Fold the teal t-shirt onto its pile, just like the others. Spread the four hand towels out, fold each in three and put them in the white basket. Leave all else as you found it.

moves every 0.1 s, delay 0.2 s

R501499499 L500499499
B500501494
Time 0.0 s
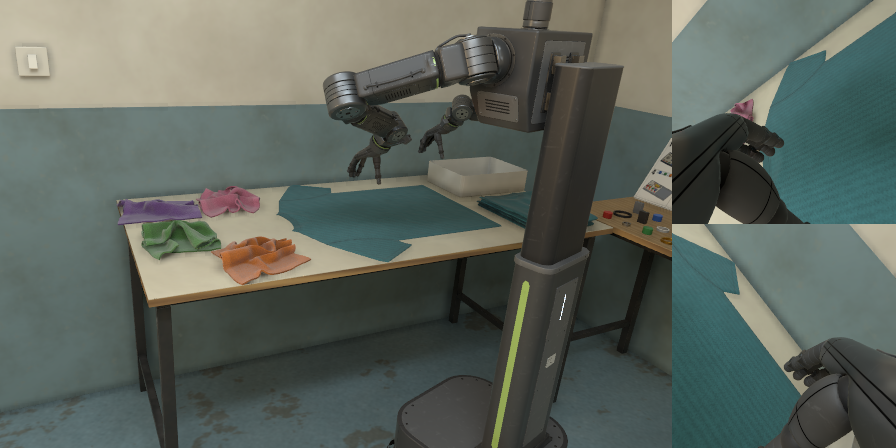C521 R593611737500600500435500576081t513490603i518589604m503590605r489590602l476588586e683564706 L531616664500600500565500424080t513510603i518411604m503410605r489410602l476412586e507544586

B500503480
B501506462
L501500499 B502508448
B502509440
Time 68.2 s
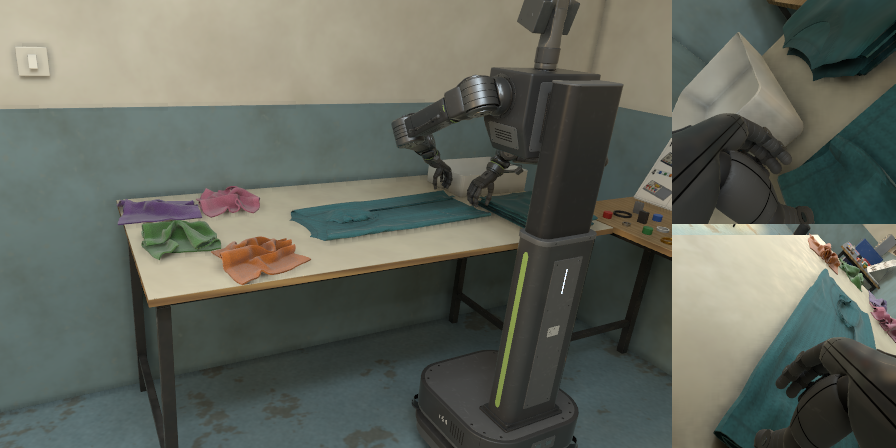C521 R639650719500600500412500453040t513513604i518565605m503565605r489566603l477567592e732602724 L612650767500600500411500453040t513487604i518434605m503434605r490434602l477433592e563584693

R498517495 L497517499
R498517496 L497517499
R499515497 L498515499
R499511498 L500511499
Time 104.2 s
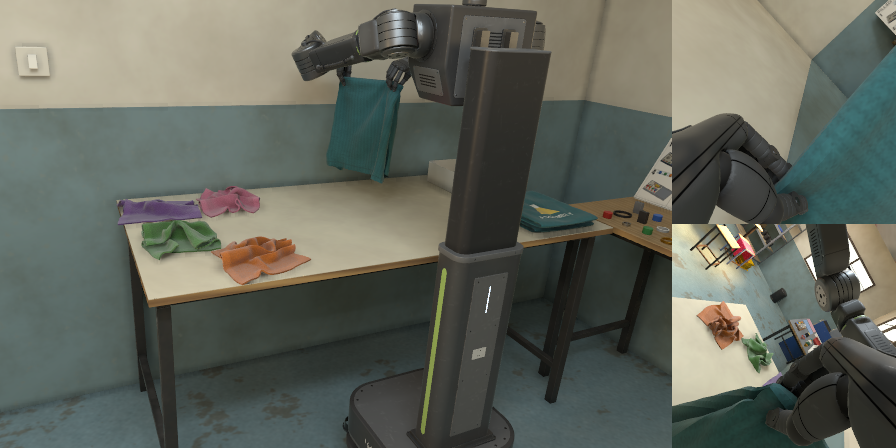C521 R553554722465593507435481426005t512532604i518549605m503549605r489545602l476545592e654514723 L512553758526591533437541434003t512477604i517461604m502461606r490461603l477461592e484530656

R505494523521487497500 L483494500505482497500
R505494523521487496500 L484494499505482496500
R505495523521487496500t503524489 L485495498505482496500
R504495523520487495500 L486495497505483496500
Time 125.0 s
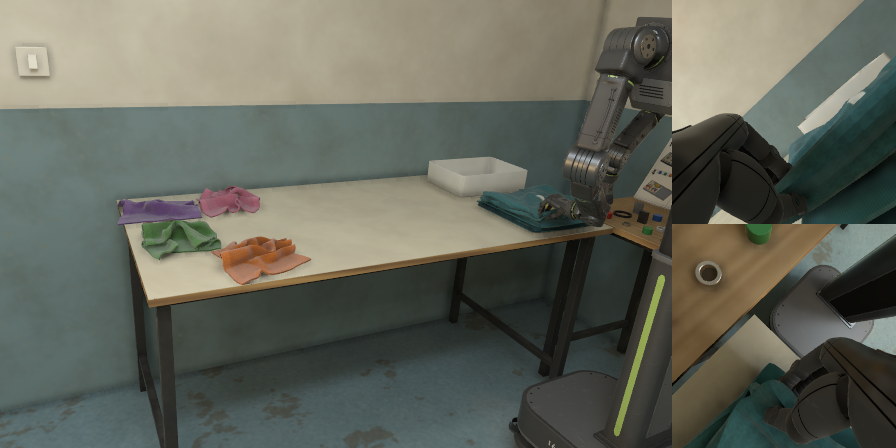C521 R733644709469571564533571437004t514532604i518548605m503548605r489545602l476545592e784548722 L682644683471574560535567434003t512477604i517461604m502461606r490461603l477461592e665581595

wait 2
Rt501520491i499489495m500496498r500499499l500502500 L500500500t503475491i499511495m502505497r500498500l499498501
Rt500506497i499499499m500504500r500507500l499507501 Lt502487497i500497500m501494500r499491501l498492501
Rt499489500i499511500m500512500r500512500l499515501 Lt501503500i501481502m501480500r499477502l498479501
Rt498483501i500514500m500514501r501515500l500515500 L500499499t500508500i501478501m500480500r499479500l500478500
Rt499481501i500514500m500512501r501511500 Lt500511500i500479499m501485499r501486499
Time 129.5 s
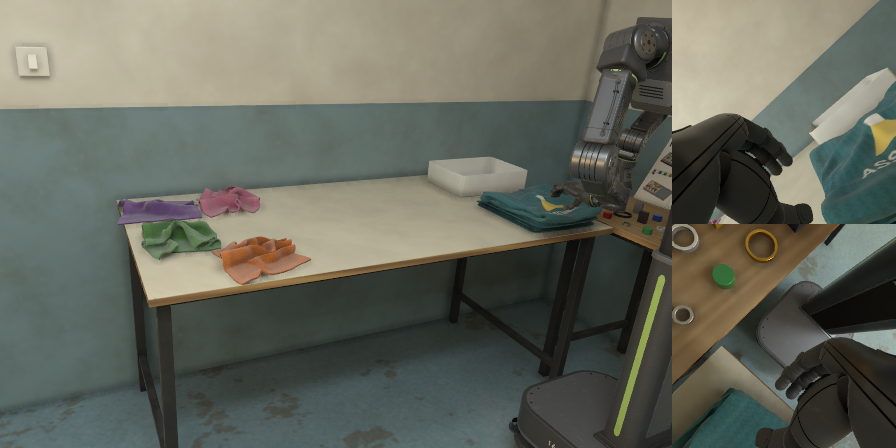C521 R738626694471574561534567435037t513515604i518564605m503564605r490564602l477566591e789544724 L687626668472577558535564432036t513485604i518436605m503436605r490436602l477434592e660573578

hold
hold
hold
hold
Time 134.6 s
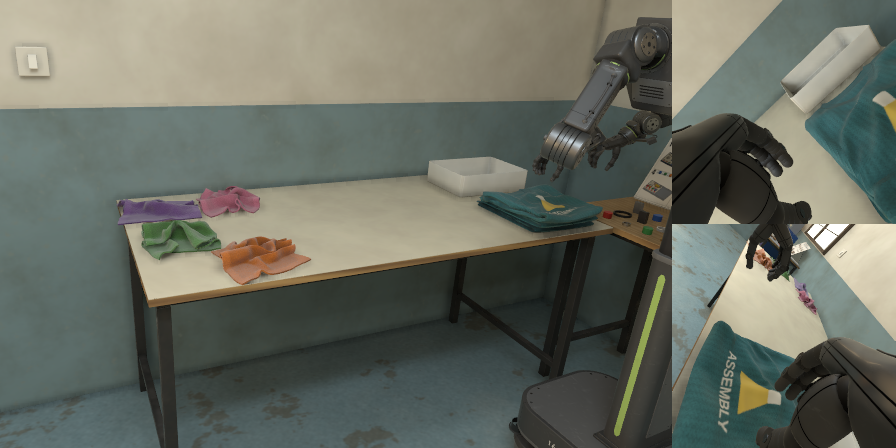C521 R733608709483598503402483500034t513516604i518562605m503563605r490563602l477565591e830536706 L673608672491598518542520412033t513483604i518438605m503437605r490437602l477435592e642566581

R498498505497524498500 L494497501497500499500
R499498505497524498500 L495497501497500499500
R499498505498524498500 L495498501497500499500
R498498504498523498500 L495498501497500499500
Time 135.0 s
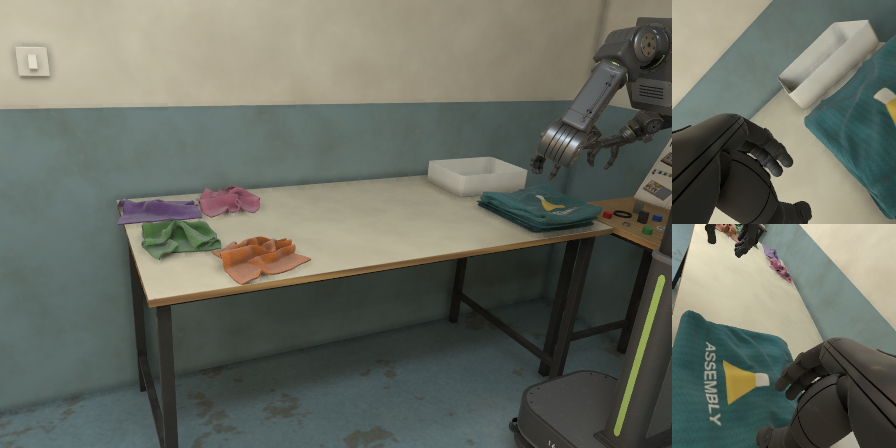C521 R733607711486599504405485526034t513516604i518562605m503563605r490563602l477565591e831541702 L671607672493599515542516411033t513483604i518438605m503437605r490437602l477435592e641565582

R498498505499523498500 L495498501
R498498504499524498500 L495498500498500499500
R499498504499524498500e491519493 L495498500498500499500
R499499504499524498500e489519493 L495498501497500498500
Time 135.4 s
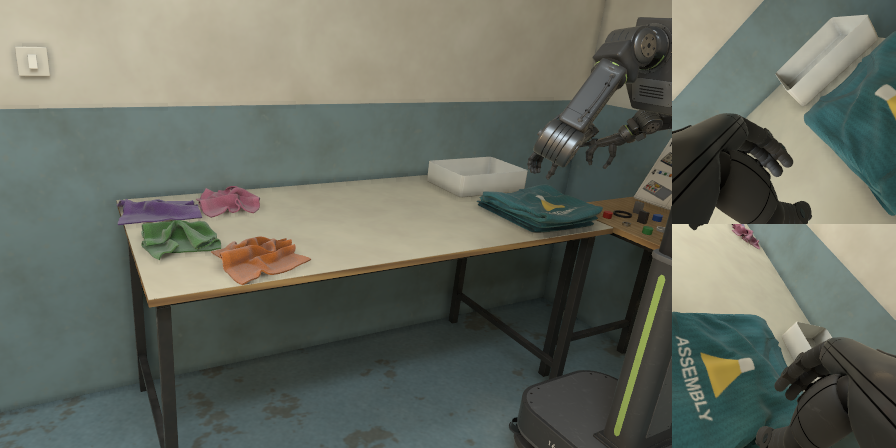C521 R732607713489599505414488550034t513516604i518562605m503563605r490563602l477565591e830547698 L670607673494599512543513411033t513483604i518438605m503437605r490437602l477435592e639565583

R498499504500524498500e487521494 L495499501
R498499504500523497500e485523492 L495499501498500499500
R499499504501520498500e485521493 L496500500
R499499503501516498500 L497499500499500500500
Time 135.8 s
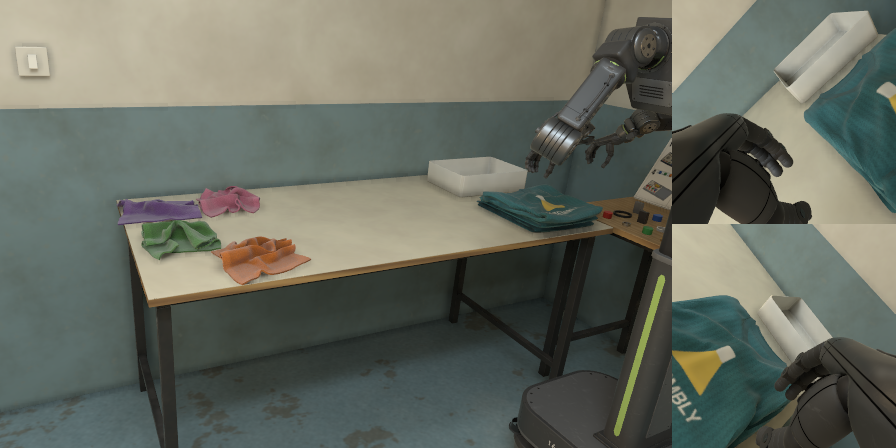C521 R732607714493600506431491572034t513516604i518562605m503563605r490563602l477565591e826554696 L668606673496599509543510410033t513483604i518438605m503437605r490437602l477435592e638564584

R500500501501510499500
hold
hold
R500499499
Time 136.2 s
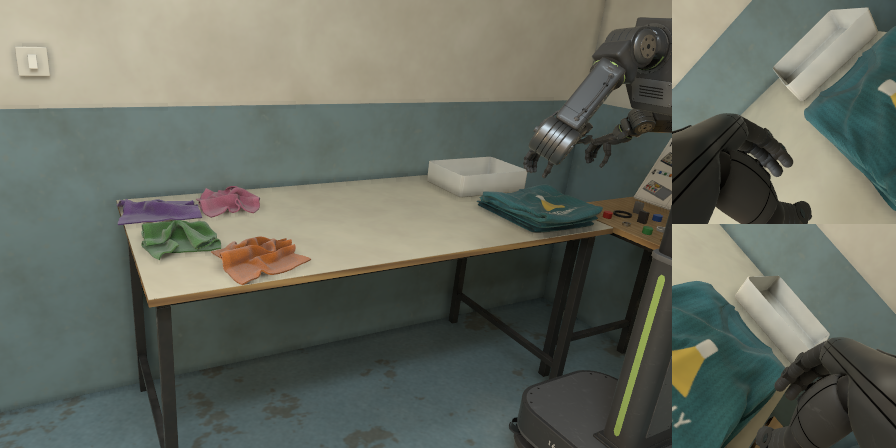C521 R731606715496600508442491581034t513516604i518562605m503563605r490563602l477565591e823558694 L667606673496600508543509410033t513483604i518438605m503437605r490437602l477435592e637564585

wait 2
B500501500
B500504500
B500509500
B500513500
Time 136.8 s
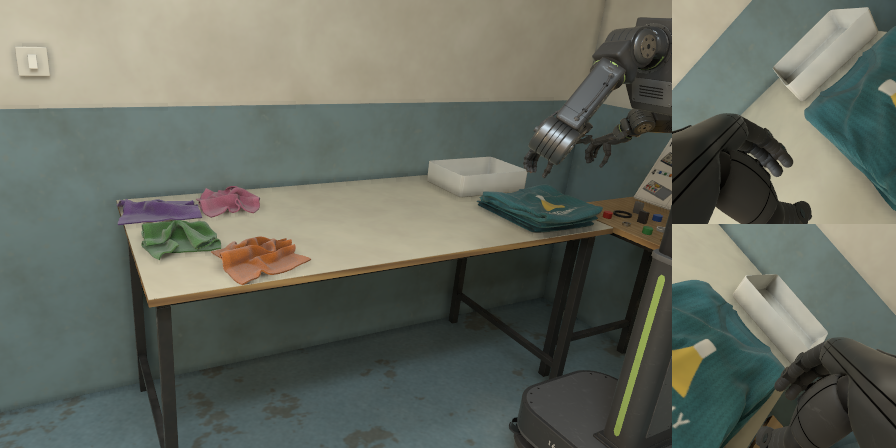C521 R731606715496600508442491581034t513516604i518562605m503563605r490563602l477565591e822558694 L667606673496600508543509410033t513483604i518438605m503437605r490437602l477435592e637564585

B500518500
B500522500
B500526500
B500530500
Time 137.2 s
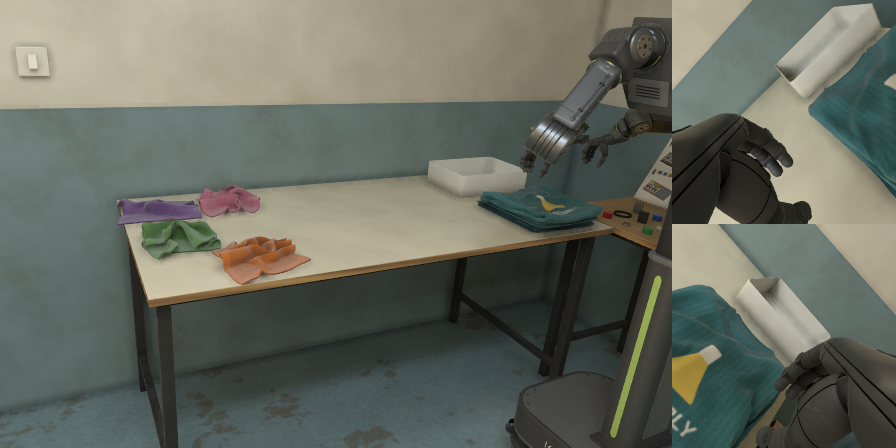C521 R726606713495600508442491581034t513516604i518562605m503563605r490563602l477565591e816558691 L662606671495600508543509410033t513483604i518438605m503437605r490437602l477435592e630564581

B500535500
B501539500
L498500498 B501542500
B500546500
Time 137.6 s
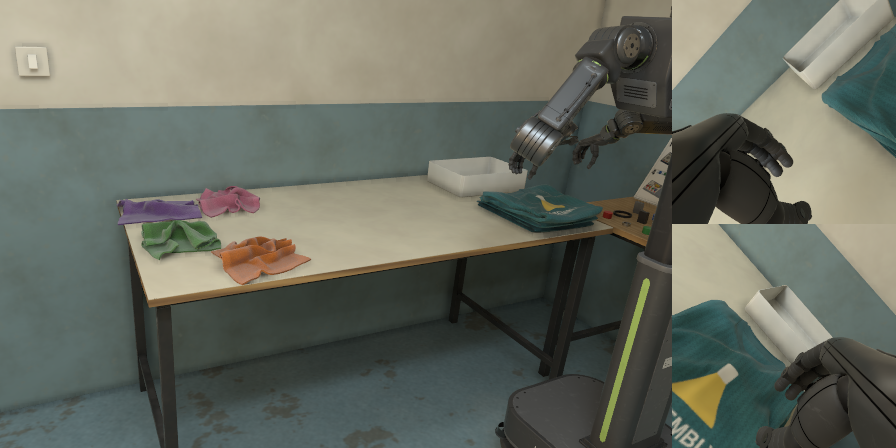C521 R714606707495600508442491581034t513516604i518562605m503563605r490563602l477565591e803558685 L650606665495600508543509410033t513483604i518438605m503437605r490437602l477435592e617564575

B500550500
B500553500
B500555500
B500558500
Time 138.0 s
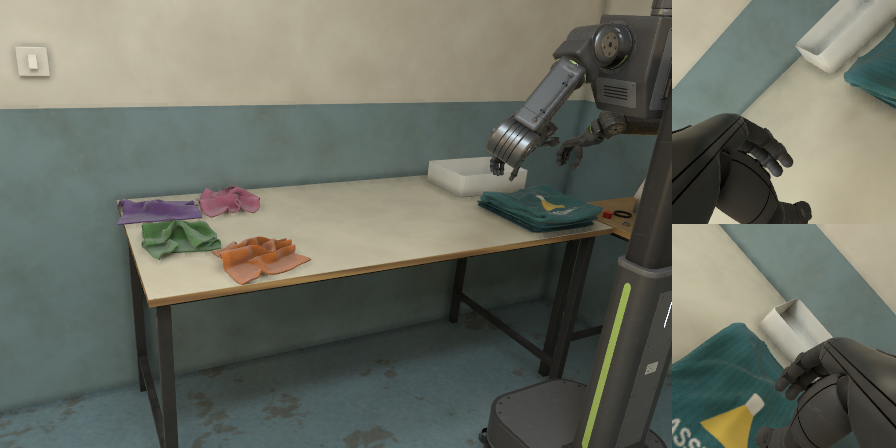C521 R696606698495600508442491581034t513516604i518562605m503563605r490563602l477565591e784558676 L631606656495600508543509410033t513483604i518438605m503437605r490437602l477435592e599564566

B501561500
B501564499
B501566499
B500568500
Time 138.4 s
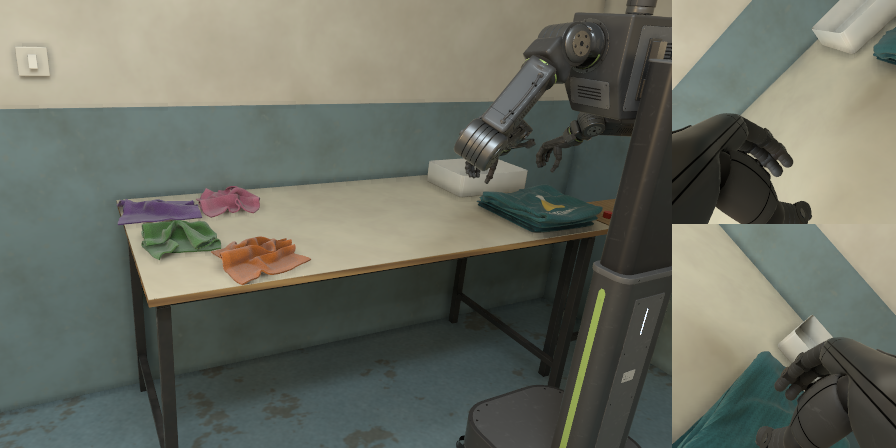C521 R673606688495600508442491581034t513516604i518562605m503563605r490563602l477565591e761558665 L609606645495600508543509410033t513483604i518438605m503437605r490437602l477435592e575564555

B500569500
B500571500
B500572500
B500572500
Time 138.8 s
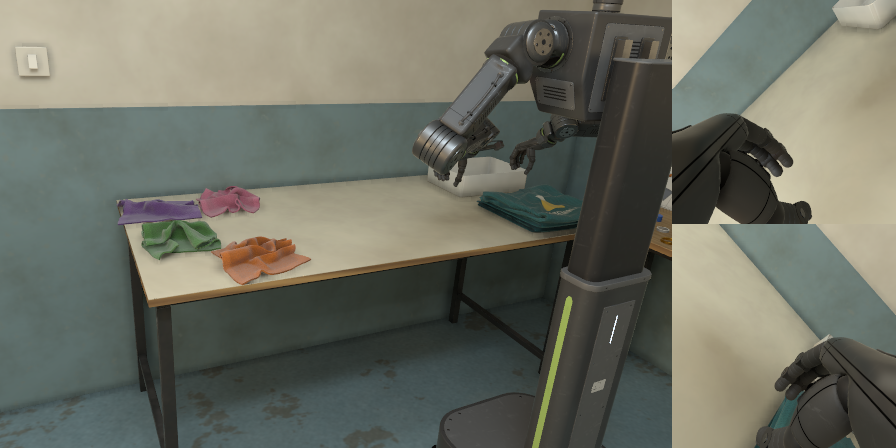C521 R647606675496600508442491581034t513516604i518562605m503563605r490563602l477565591e735558652 L583606633496600508543509410033t513483604i518438605m503437605r490437602l477435592e549564543

B501572500
B501573500
B501573500
B500573500
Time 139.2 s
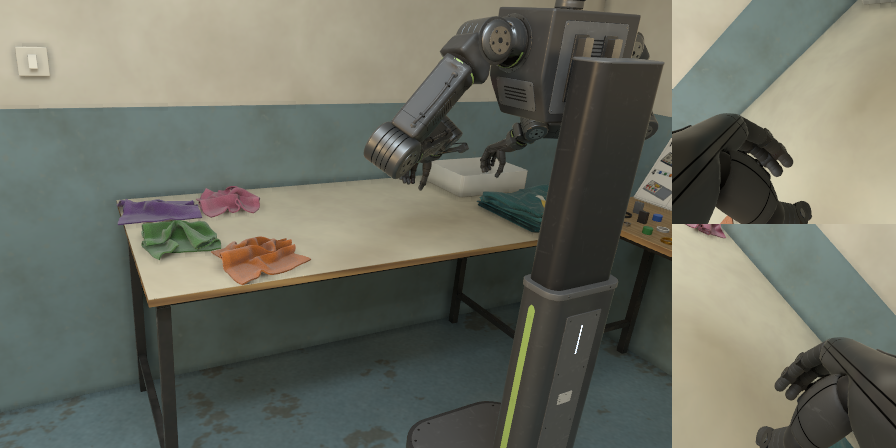C521 R619606662496600508442491581034t513516604i518562605m503563605r490563602l477565591e707558639 L555606619496600508543509410033t513483604i518438605m503437605r490437602l477435592e521564529

B500572500
B500571500
B501570500
B501569500
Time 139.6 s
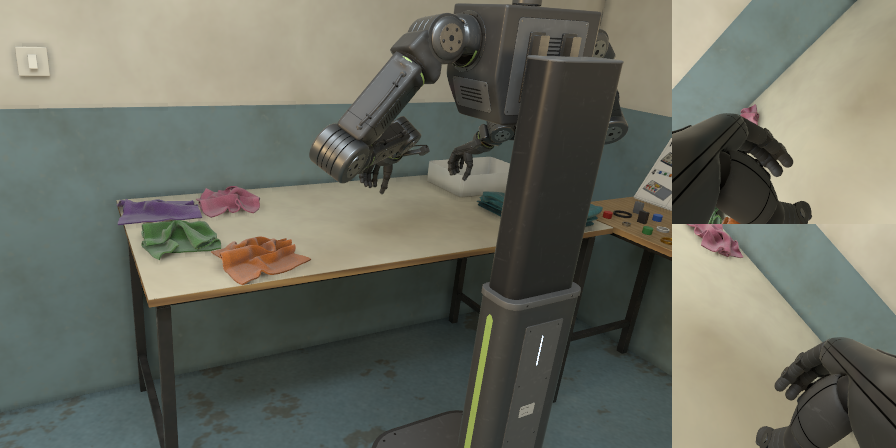C521 R591606648496600508442491581034t513516604i518562605m503563605r490563602l477565591e680558625 L527606606496600508543509410033t513483604i518438605m503437605r490437602l477435592e494564516

B500567499
B500564499
B500562500
B501560500
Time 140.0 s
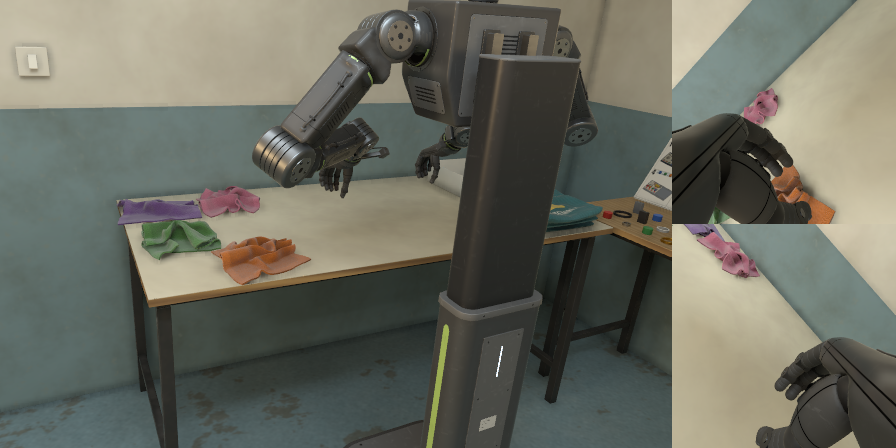C521 R565606636496600508442491581034t513516604i518562605m503563605r490563602l477565591e654558613 L501606594496600508543509410033t513483604i518438605m503437605r490437602l477435592e468564504

B500557500
B500554500
B500551500
B501548500
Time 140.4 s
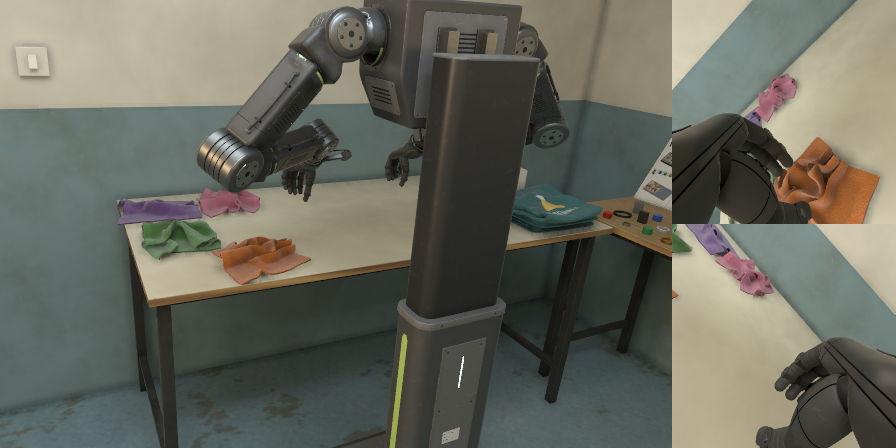C521 R543606625496600508442491581034t513516604i518562605m503563605r490563602l477565591e632558602 L478606583496600508543509410033t513483604i518438605m503437605r490437602l477435592e446564493

B501544500
B500540500
B500536500
B500532500
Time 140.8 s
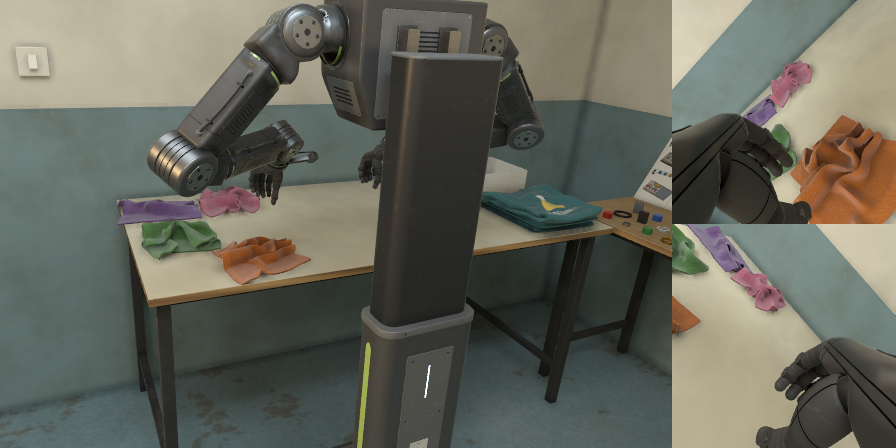C521 R525606617496600508442491581034t513516604i518562605m503563605r490563602l477565591e615558594 L460606575496600508543509410033t513483604i518438605m503437605r490437602l477435592e428564485

B500528500
B500524500
B500520500
B500515500
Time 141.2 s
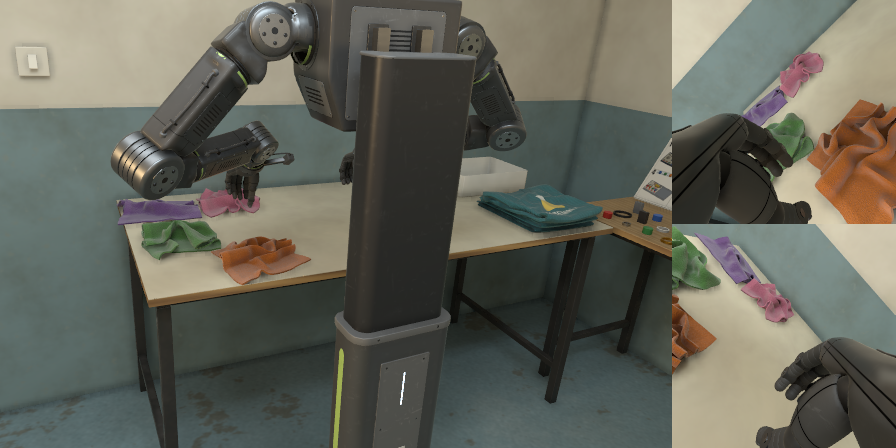C521 R513606611496600508442491581034t513516604i518562605m503563605r490563602l477565591e604558589 L448606569496600508543509410033t513483604i518438605m503437605r490437602l477435592e417564480

B500511500
B500506500
hold
L502499500
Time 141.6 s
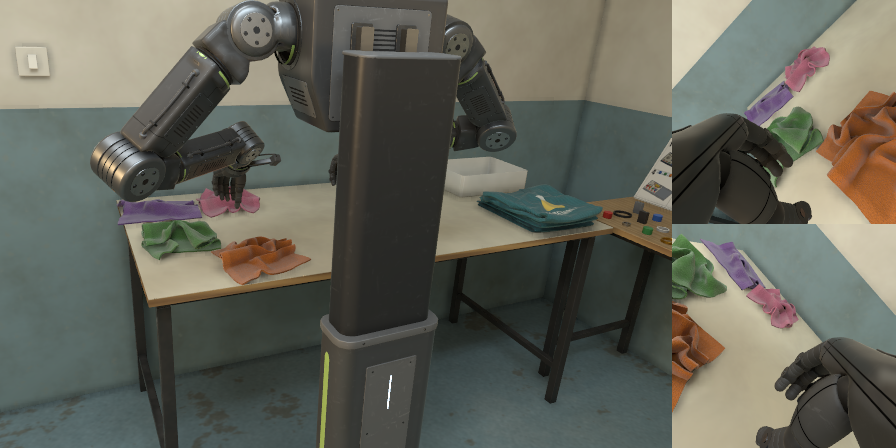C521 R507606608496600508442491581034t513516604i518562605m503563605r490563602l477565591e599558587 L443606566496600508543509410033t513483604i518438605m503437605r490437602l477435592e413564478

hold
hold
hold
hold
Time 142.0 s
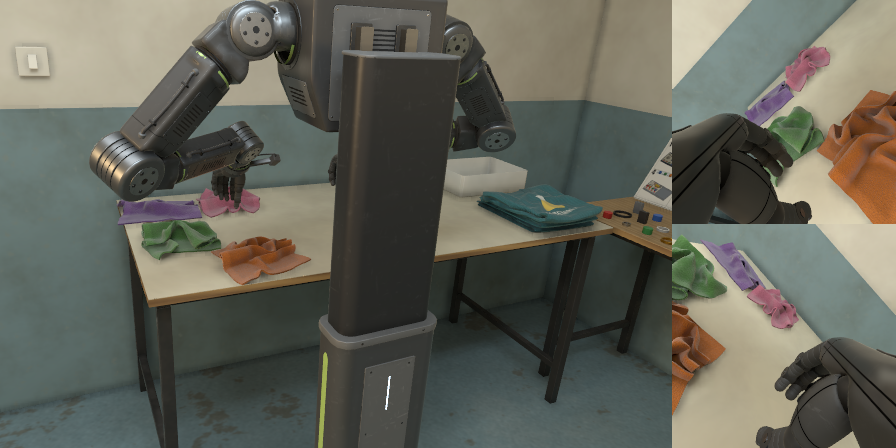C521 R508606608496600508442491581034t513516604i518562605m503563605r490563602l477565591e599558587 L443606566496600508543509410033t513483604i518438605m503437605r490437602l477435592e413564478

R489509497499497499500 L501509500499497499500
R478520495498494498500 L503520501498495498500
R464533493496491498500 L505533502496491498500
R456541492495489497500 L506542503495489497500
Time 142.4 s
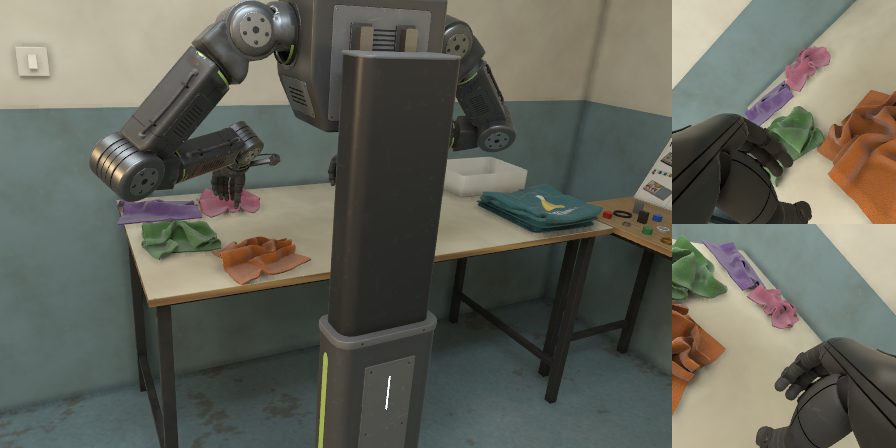C521 R506608608496600507441492580034t513516604i518562605m503563605r490563602l477565591e597560587 L443608566496600508544509411033t513483604i518438605m503437605r490437602l477435592e414565478

R455545492495489498500 L506546503495488497500
R459546493496489498500 L506547503496489498500
R467545494497490499500 L506546503497489499500e524517510
R475544495499490499500 L506544503498490499500
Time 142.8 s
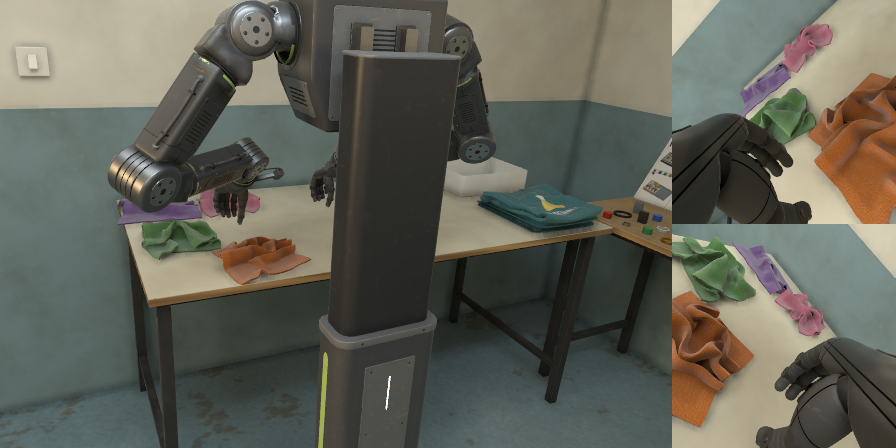C521 R493621606499600502432498573034t513516604i518562605m503563605r490563602l477565591e583569587 L445621568499600502554502416033t513483604i518438605m503437605r490437602l477435592e423572481

R482542496500491500500e477509500 L505542503499490500500
R487541497500492501500 L504541503500491500500
R490540498500493501500 L504539503500491500500
R493538498500494500500 L504537502501492500500
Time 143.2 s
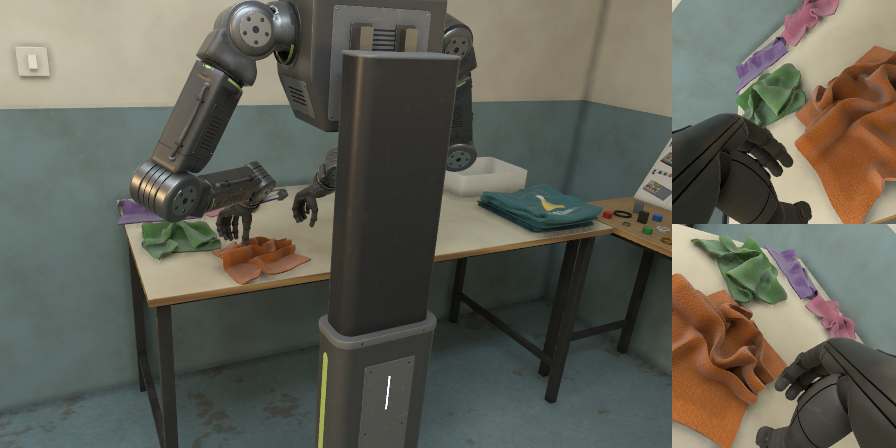C521 R484635604500600500424500565034t513516604i518562605m503563605r490563602l477565591e575572586 L446636569499600500564500423033t513483604i518438605m503437605r490437602l477435592e430577484

R495531498500495500500 L503531502500493500500
R498524498 L502524501500495500500
R499514499 L501514501
hold
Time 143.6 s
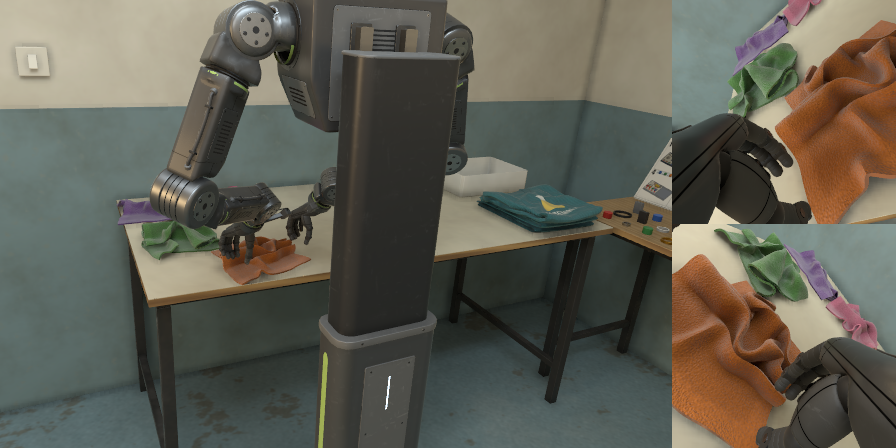C521 R482647604500600500420500560034t513516604i518562605m503563605r490563602l477565591e570575585 L447647570500600500570500429033t513483604i518438605m503437605r490437602l477435592e437580487

hold
hold
hold
R500505499 L500506500
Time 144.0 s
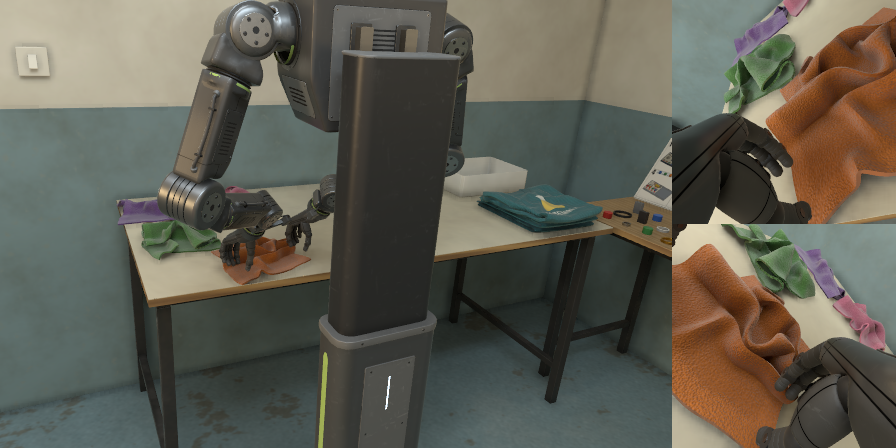C521 R482650604500600500420500560034t513516604i518562605m503563605r490563602l477565591e569575584 L447650570500600500571500430033t513483604i518438605m503437605r490437602l477435592e437580487

R499512500 L500512501
R499517500 L500517502
R499519500 L500519501
R500517500 L501517500
R500514499 L501514499
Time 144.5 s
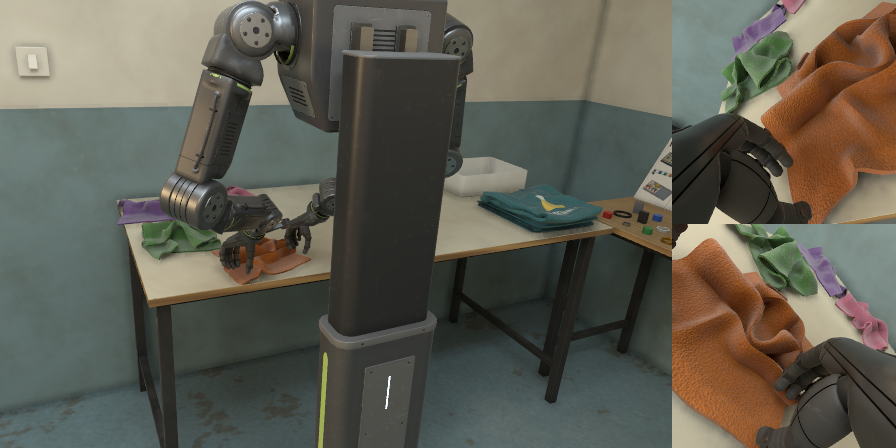C521 R481654604500600500420500560034t513516604i518562605m503563605r490563602l477565591e567576583 L447654571500600499571500430033t513483604i518438605m503437605r490437602l477435592e439581489

R501510499 L501509499
R500506499 L500505500
Lt500501500e498500503
L500503500
